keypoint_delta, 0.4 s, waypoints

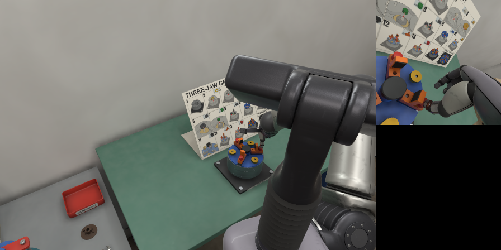R 246 729 753, -1 100 -1, 26 1 97, 17, tips 12 19 104, 12 60 105, 5 36 62, -8 34 55. Base. Camera 1721, -3 64 77, 100 5 0

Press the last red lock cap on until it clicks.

R501475502500501496501501505t502499501i500500500m500500500r500500499 B500500500
